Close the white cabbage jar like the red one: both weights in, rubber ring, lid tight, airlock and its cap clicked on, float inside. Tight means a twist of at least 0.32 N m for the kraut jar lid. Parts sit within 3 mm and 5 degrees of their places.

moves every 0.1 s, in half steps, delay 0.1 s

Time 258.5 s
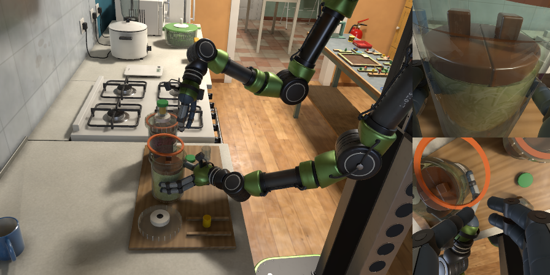C531 R491634492489599494527509596016t500483645i512516647m488516647e582611528 L480669471401516507507500600100t500558646i512442647m488442647e604613430

Lt500465497i500528500m500529499
hold
Lm500530500
Lt500466498
hold
hold
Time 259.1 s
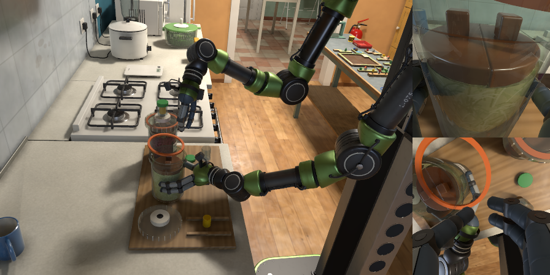C531 R491634492489599494527509596016t500483645i512516647m488516647e582611528 L480669471401516507507500600098t500557645i512442647m488442646e604613431

hold
hold
L507496497
L511496496
L518496493
L522496492
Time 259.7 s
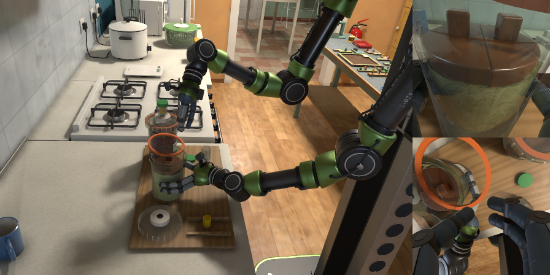C531 R491634492489599494527509596016t500483645i512516647m488516647e582611528 L480669471401516507507500600098t500557645i512442647m488442646e604613430

L529496489
L531496490
L531496490
L531496490
L531496490
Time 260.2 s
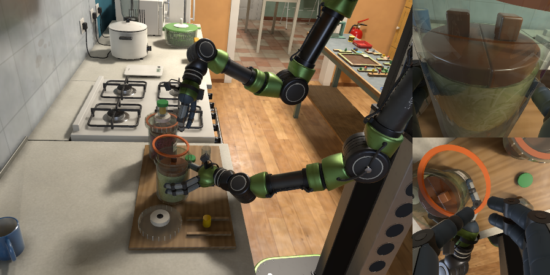C531 R491634492489599494527509596016t500483645i512516647m488516647e582611528 L484669469402516507507500600098t500557645i512442647m488442646e609614429

L529496489
L529496489
L526496491
L524498493
L520498494
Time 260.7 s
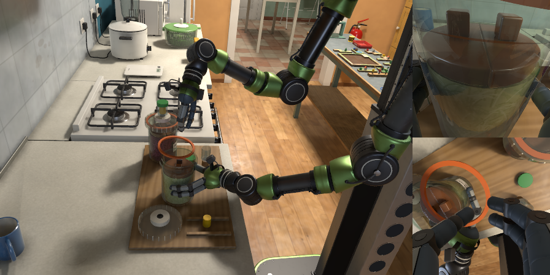C531 R491634492489599494527509596016t500483645i512516647m488516647e582611528 L489669467402516507507500600098t500557645i512442647m488442646e614615428

L515498497
hold
hold
hold
R506512501502502500500
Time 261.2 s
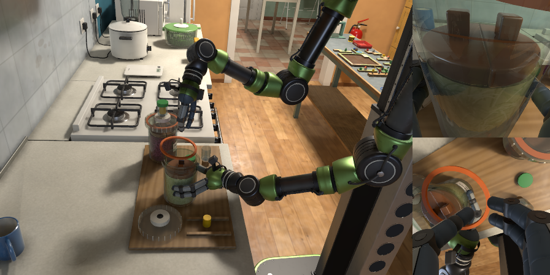C531 R491634492489599494527509596016t500483645i512516647m488516647e582611528 L490669467401516507507500600098t500557645i512442647m488442646e616615427

R510524502502506500500
R511538504502508500500
R511542504502510500500
R511544504502510500500 L506498499
R509540504502508500500
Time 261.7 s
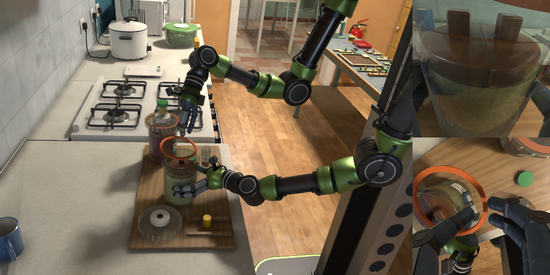C531 R492639493488599495531508595016t500483645i512516647m488516647e584612529 L490669467401516507507500600098t500557645i512442647m488442646e616615427

R508536502502506502500
R506530501
R502524498
R500522498
R500520498
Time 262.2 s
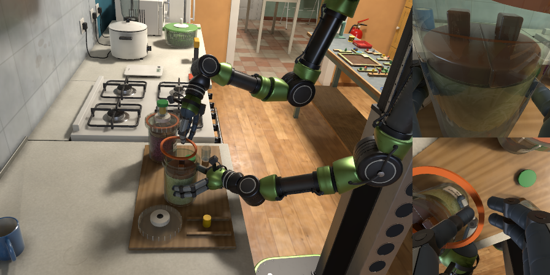C531 R492646493488599496534508594016t500483645i512516647m488516647e588613529 L490669467401516507507500600098t500557645i512442647m488442646e616615427

R500518500
hold
R502506500
hold
hold
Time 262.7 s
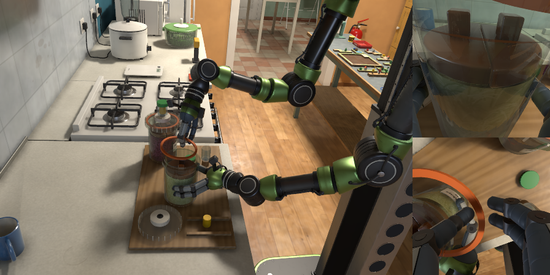C531 R492649493487599496534508594016t500483645i512516647m488516647e588613529 L490669467401516507507500600098t500557645i512442647m488442646e616615427

hold
Rt500504500i500496500m500496500
Rt500505500i500495500m500495500
Ri500495500m500495500
Rt500505500i500495500m500495500
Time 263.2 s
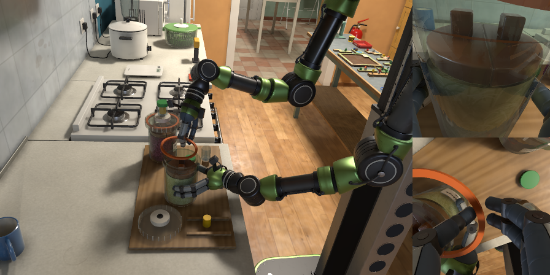C531 R492649493487599496534508594009t500486645i512512647m488512647e588613529 L490669467401516507507500600098t500557645i512442647m488442646e616615427

Rt500505500i500495500m500495500
Rt500505500i500495500m500495500
Rt500505500i500495500m500495500
Rt500504499i500497499m500496499
Rt500513494i500489495m500489495
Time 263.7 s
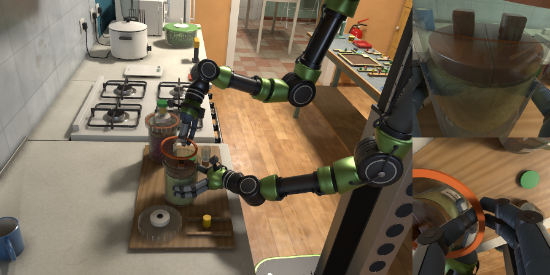C531 R492649493487599496534508594000t500493645i512506647m488506647e588613529 L490669467401516507507500600098t500557645i512442647m488442646e616615427

Rt500522486i500482490m500482490
Rt500524484i500480489m500480489
hold
Rt500523484i500480489m500480488
Ri500481489
hold
Rm500481489
hold
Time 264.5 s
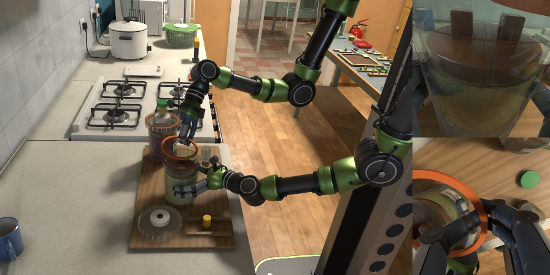C531 R492650493487599496534508594000t500499642i512500644m488501644e588613529 L491669467401516507507500600098t500557645i512442647m488442646e616615427

R502494500t500522485
hold
hold
R504494503
R505494505
R505494507
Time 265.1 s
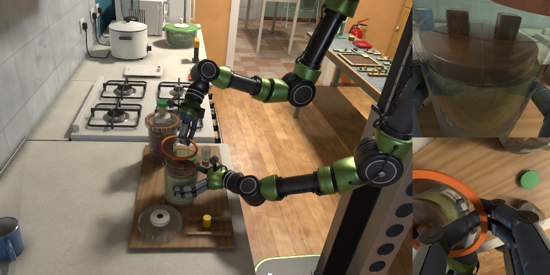C531 R492649493487599496534508594000t500499642i512500644m488501644e588613529 L491669467401516507507500600098t500557645i512442647m488442646e616615427

R505494507
R507494507500502500500
R507494507500504500500
hold
R505496505500504500500
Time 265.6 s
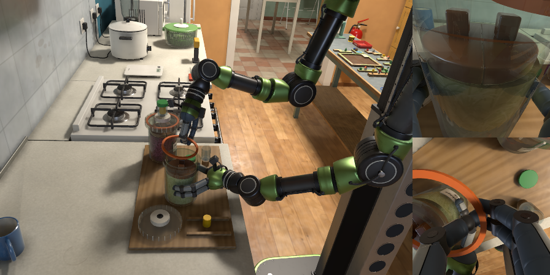C531 R493649494488599496535508593000t500499642i512500644m488500644e589613529 L491669467402516507507500600098t500557645i512442647m488442646e617615427

R505496505500504500500
R507496504500506500500
R507494504500506500500
R507494504500506500500
hold
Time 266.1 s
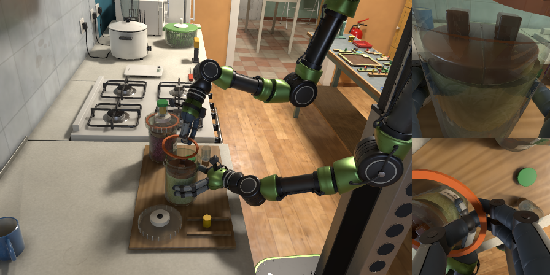C531 R493649494488599497538508592000t500499642i512500644m488500644e590613530 L491669467402516507508500600098t500558645i512443647m488442647e617615427

R507496504500504500500
R507496504500506500500
hold
R507496504500506500500
Li500526500m500528500
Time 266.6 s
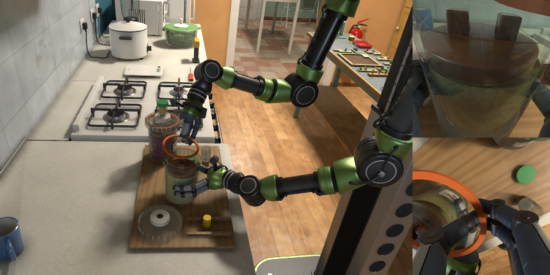C531 R494649495488599497541508591000t500499642i512500644m488500644e591613530 L491669467402516508508500600098t500558645i512443647m488443647e617615427

R507496504500506500500
R507496504
R507496504500506500500
R507496504
R507496504500506500500
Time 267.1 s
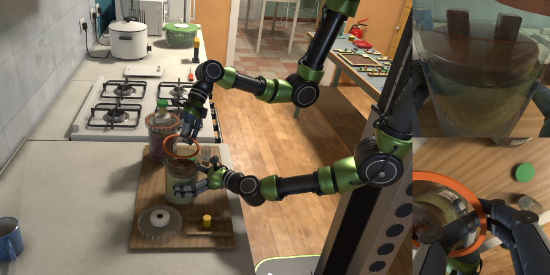C531 R495649495488599498544508589000t500499642i512500644m488500644e592614530 L491669467402516508508500600098t500558645i512443647m488442647e617615427

R507496504
R509496504500506500500
hold
R507496504500506500500
R507496504
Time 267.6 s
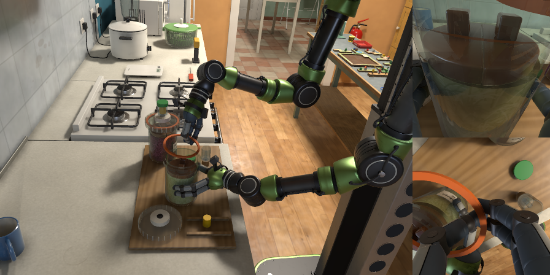C531 R495649495488599498547508588000t500499642i512500644m488500644e593614530 L491669467402516508508500600098t500558645i512443647m488442647e617615427

hold
hold
hold
R505496503500504500500
R507496504
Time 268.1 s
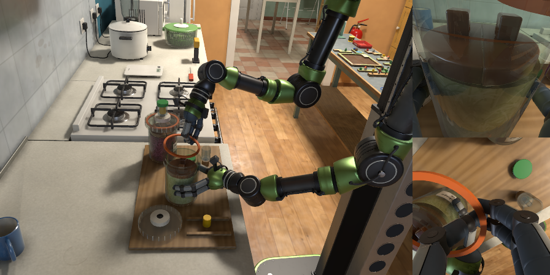C531 R496649495488599498548508587000t500499642i512500644m488500644e594614530 L491669467402516508508500600098t500558645i512443647m488443647e617615427

R509496504500506500500
R510496502500506500500
R510496502500506500500
R510496502500506500500
R509496504500506500500
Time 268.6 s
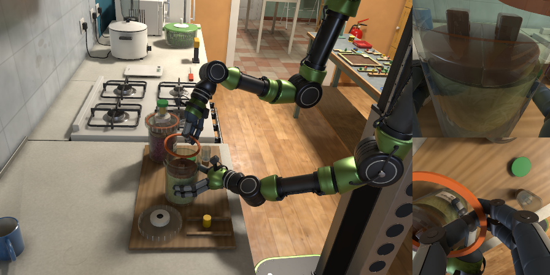C531 R496649495488599499552508585000t500499642i512500644m488500644e595614530 L491669467402516508508500600098t500558645i512443647m488443647e617615427

R509496504500506500500
R509496504500506500500
R510496502500506500500
R510496502500506500500
R510496502500506500500
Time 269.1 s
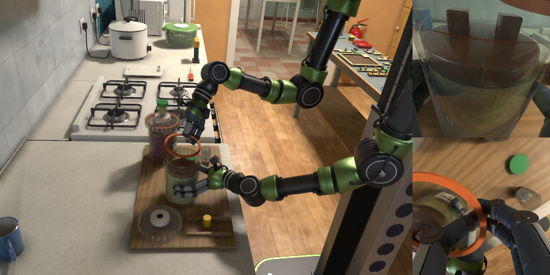C531 R497649496488599499555508583000t500499642i512500644m488499644e596614530 L491669467402516508509500600098t500558645i512443647m488443647e617615427

R509496504500506500500
R509496504500508500500
R510496502
R510496502500506500500
R510496502500506500500
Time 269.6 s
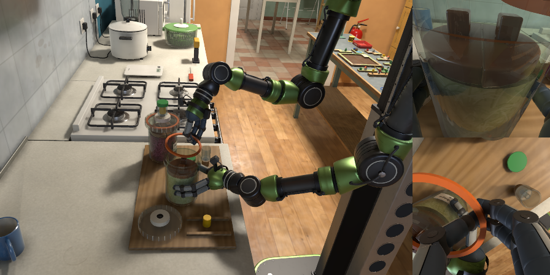C531 R498649496488599500558508581000t500499642i512500644m488499644e597615530 L491669467402516509509500600098t500558645i512443647m488443647e617615427

R510496502500506500500
R510496502502506500500
R512496502500506500500
R512496502500506500500
R510496502500506500500
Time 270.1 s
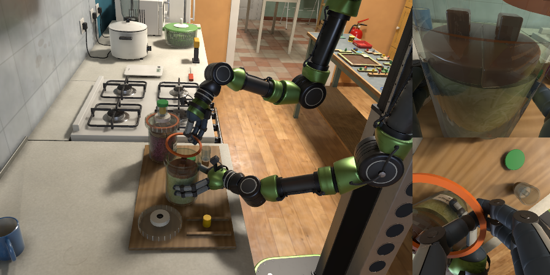C531 R499649496488599500562507578000t500499642i512499644m488499644e598615530 L491669467402516509509500600098t500558645i512443647m488443647e617615427

R510496502500506500500 Lt500464498i500525500m500527499
R510496502500506500500
R510496502500506500500
R510496502500506500500
R512496502500508500500
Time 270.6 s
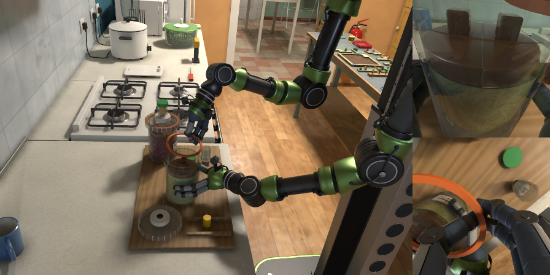C531 R500649496488599501565507576000t500499642i512499644m488499644e599615531 L491669467402516509509500600098t500558645i512443647m488443646e617615427

hold
R512496502500506500500
R512496502500506500500
hold
hold
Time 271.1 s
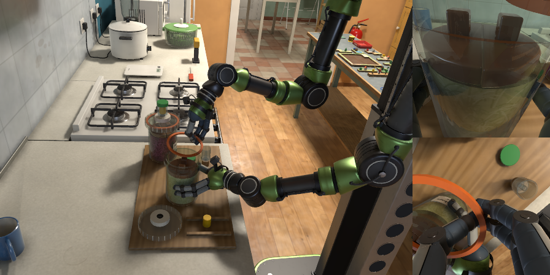C531 R500649496488599501568507573000t500499642i512499644m488499644e600615531 L491669467402516509509500600098t500558645i512443647m488443646e617615427

hold
hold
R508496502500502500500
R508496500500504500500
R510496500500506500500
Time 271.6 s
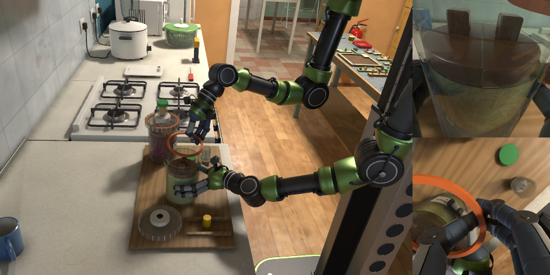C531 R501649496488599502569507572000t500499642i512499644m488499644e601615531 L491669467402516509509500600098t500558645i512443647m488443646e617615427

R510496500500506500500
R512496500500508500500
R512496500500508500500
R512496500500508500500
R512496502500506500500
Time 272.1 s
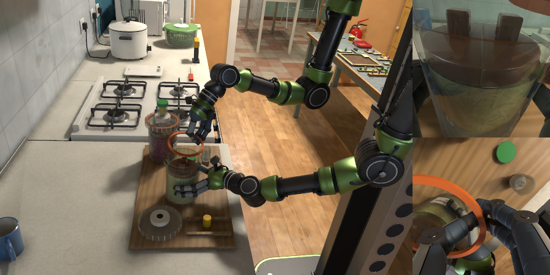C531 R502649496488599502572507569000t500499642i512499644m488499644e602615531 L491669467402516509509500600098t500558645i512443647m488443646e617615427

R510496502500506500500
R512498502500506500500
R512498500500508500500
R512496500
R512496500500506500500
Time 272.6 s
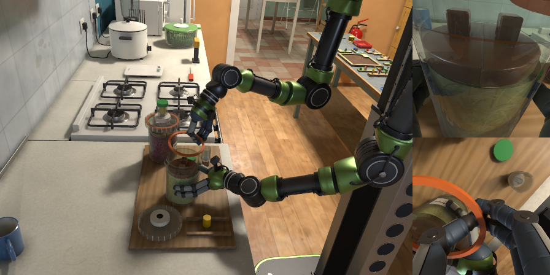C531 R502649496488599503575507566000t500499642i512499644m488498644e603615531 L491669467402516509509500600098t500558645i512443647m488443646e617615427

R512496500500506500500
R512498500500508500500
R512498500500508500500
R512498500500508500500
R512498500500506500500
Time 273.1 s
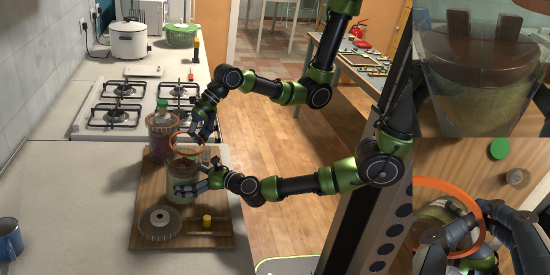C531 R503649496488599503578507562000t500499642i512499644m488498644e604615531 L491669467402516510510500600098t500558645i512443647m488443646e617615427

R512498500500506500500
R512496500500506500500
R512496500500508500500
R512498500500508500500
R512498500500508500500
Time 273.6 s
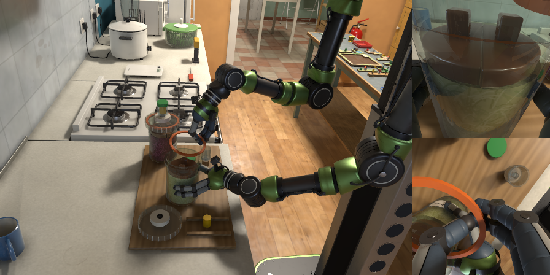C531 R504649496488599504581507559000t500499642i512499644m488498644e605615531 L491669467402516510510500600098t500558645i512443647m488443646e617615427

R512498500500506500500
R514498501500506500500
R514498501500506500500
R514496501500506500500
R513496498500506500500
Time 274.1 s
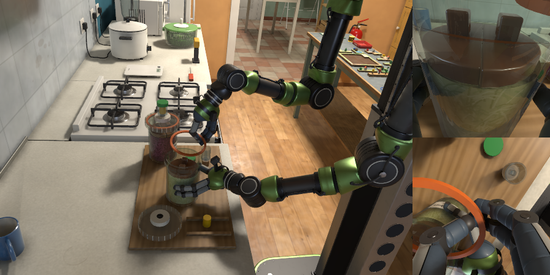C531 R505649496488599505583508555000t500499642i512499644m488498644e606616532 L492669467402516510510500600098t500558645i512443647m488443646e617615427

R512498500500508500500
R512498500500508500500
R514498501500508500500
R514498501500506500500
R514498501500506500500
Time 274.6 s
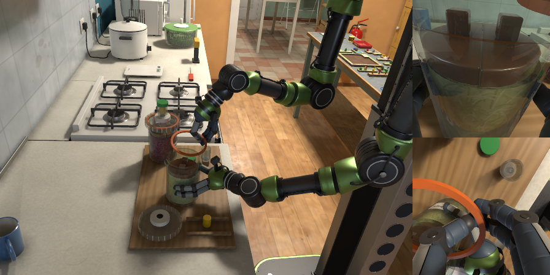C531 R506649496488599505586508551000t500499642i512499644m488498644e606616532 L492669467402516510510500599098t500558645i512443647m488443646e617615427

R513498498500506500500
hold
R510498500
hold
hold
R510496502
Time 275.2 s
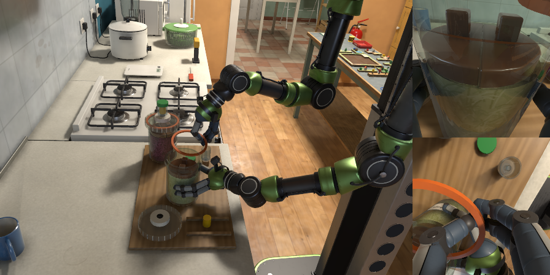C531 R507649495488599505587508548000t500499642i512499644m488498643e607616532 L492669467402516510510500599098t500558645i512443647m488443646e617615427

R512496502
R512496502500498500500
R512496502
R512498502
R514498503500498500500
hold
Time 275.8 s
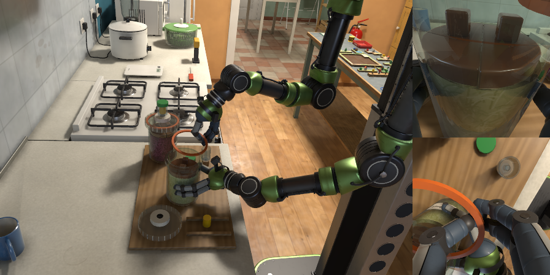C531 R507649495489599505587507549000t500498642i512499644m488497643e607616532 L492668467402516511511500599098t500558644i512443647m488443646e617615427

R513496505500496500500 L491498494500490500500
R513496505 Lt500463499i500524500m500526500
R513496505
R513496505500498500500
R513496505
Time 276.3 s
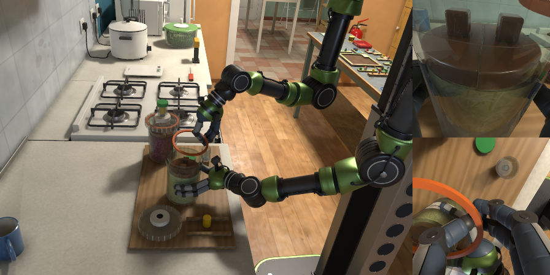C531 R508649496489599505586507550000t500498642i512498644m488497643e608616532 L492668468402515511511500599098t500558644i512443647m488443646e617615427

R515496505500498500500 L491500492
hold
R515496505500496500500
R515496505t500524484 Lt500465499i500526500m500527500
R515496505
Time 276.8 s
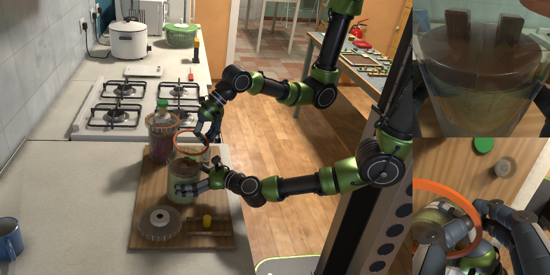C531 R509649496489599505586507551000t500497643i512498644m488496643e609616533 L492668468402515511511500599098t500558644i512443647m488443646e617615427

R515496505
R515496505500498502500
hold
R515496505500496500500
Rt500522486i500487491m500488492
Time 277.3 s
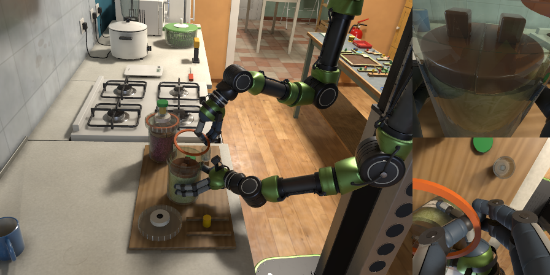C531 R510649496488599505585507552000t500497643i512498644m488496643e610616533 L492668468402515511511500599097t500559644i512445647m488444647e617615427

R513496505t500523484i500485490m500487491
R513496505t500521486i500487492m500489493
R513496505500498502500t500521486i500488492
Rt500522484i500487491m500488491
hold
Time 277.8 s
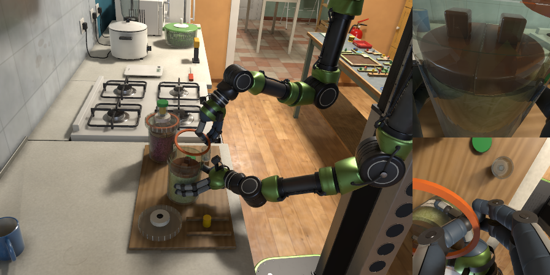C531 R511649496489599505584507553000t500497643i512498643m488496643e610616533 L492668468402515511511500599097t500559644i512445647m488445647e617615427

Rt500522484m500489492
Rt500521484i500488491m500490492
Rt500519487i500491493m500492494
Rt500520485i500489492m500491493
Ri500490492m500491493
Ri500490493m500491493
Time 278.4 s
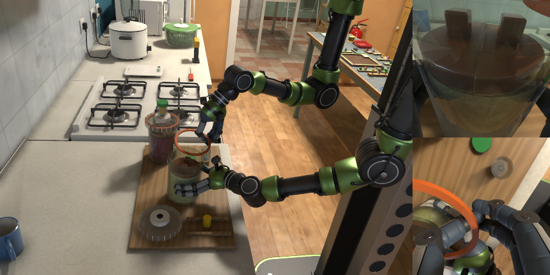C531 R511650497489599505584507554000t500496641i512498642m488496642e610616533 L492668468402515510510500599097t500559644i512445647m488445647e617615427

Rt500519486m500492493
Ri500491494m500492494
Rt500516488i500492495m500494495
Rt500517487i500492494m500493495
Rt500518487i500491494
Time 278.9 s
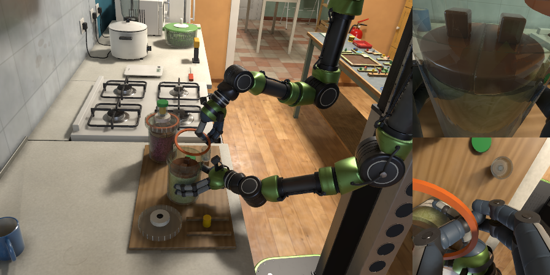C531 R511650497489599505584507554000t500496639i512498642m488497641e611616533 L492668468402515510510500600097t500559644i512445647m488445647e617615427

Rt500517489i500493495m500494496
Rt500517488i500492495m500493495
Rt500518488i500491495
Rt500517488i500492495
Rt500514492i500495497m500496498
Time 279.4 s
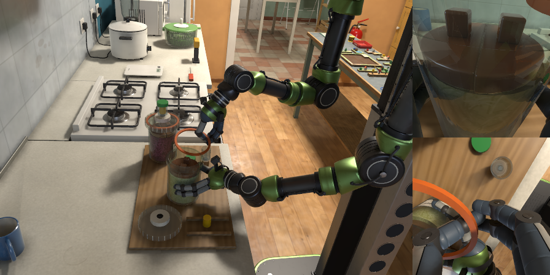C531 R511650497489599505584507554000t500496639i512498641m488497640e611616534 L492668468402515509509500600097t500559644i512445647m488445647e617615427

Rt500516490i500493496m500494497
Rt500518488i500491494m500492495
hold
Rt500517488i500491495m500493495
hold
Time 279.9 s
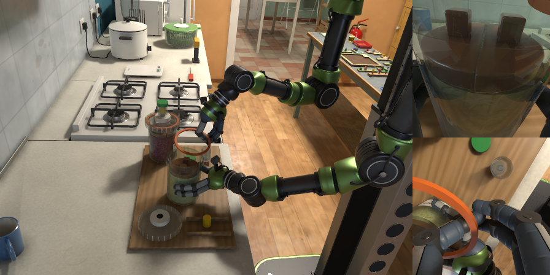C531 R511650497489599505584507554000t500497639i512498641m488497641e611616534 L492668467402516509509500600097t500559644i512445647m488445647e617615427

Rt500517488m500493495
Rt500517489m500493496
hold
hold
Rt500516490i500493496m500494496
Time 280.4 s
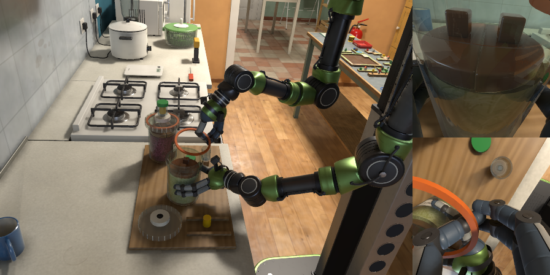C531 R511650497489599505584507554000t500497638i512498641m488497641e611616534 L492668467402516509509500600097t500559644i512445647m488445647e617615427

Rt500517488i500491495m500492495
Rt500517489i500492495m500493496
Rt500513492i500495497m500496498
Rt500517488i500491495m500492495
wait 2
Rt500516489i500492495m500493496
Rt500517489i500491495
Rt500514491i500494497m500495497
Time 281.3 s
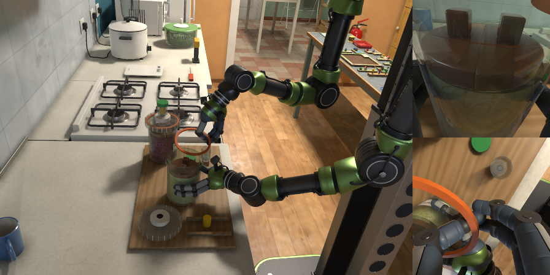C531 R511650497489599505584507554000t500497638i512498641m488497641e611616534 L491669467402516508508500600097t500559644i512445647m488445647e617615427

Rt500510494i500497499m500498499
Rt500511494i500496499m500497499
Rt500517488i500491494m500492495
Rt500516490i500492495m500493496
Rt500515491i500493496
Rt500516489i500492495m500493495
Rt500517488i500491495m500492495
hold
Rt500515490i500492496m500494497
Rt500516489i500491495m500492496
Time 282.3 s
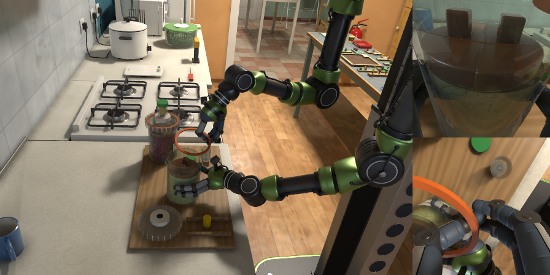C531 R511650497489599505584507554000t500497638i512498641m488497641e611616534 L491669467402516508508501600097t500559644i512445647m488444647e617615427

R506494501498500500500
R504494501496500499500m500492495
R500492498494500499500
R497492495492500498500
R495490495493500496500
R495490493491500496500t500514491i500493496m500495497
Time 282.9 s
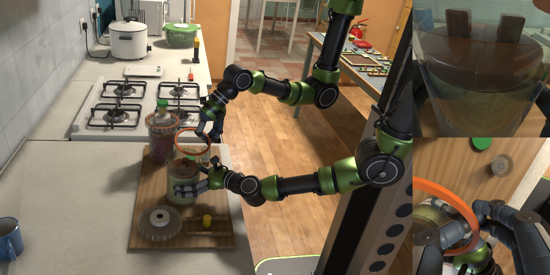C531 R511649496490599502584507554000t500498638i512498641m488497641e610616533 L491669467402516507508501600097t500558644i512445647m488444647e617615427

R495490493491500496500
R495490493490498498500t500509495i500497499m500498500 Lm500528500
R495490493489498502500t500480506i500515507m500516507
R495492497486494507500t500482505i500513506m500514506
R496494499485492515500t500484504
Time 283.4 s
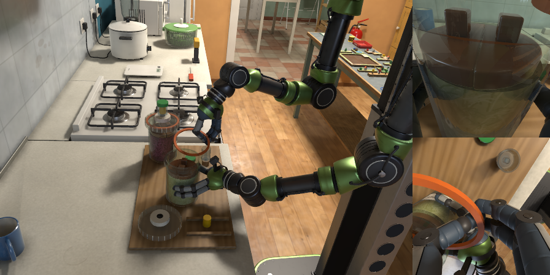C531 R509648494492600496584509554000t500492640i512504645m488503644e608616533 L491669467401516507507501600097t500558644i512444647m488443647e617615427

R498496502482490521500t500506496i500495497m500495497
R499496504483490525500t500522489i500482490m500482491
R497494504483490525500t500527486i500478488m500478488
R499496504483490525500t500518491m500484491
R499492504481490525500t500514494i500489494m500487493
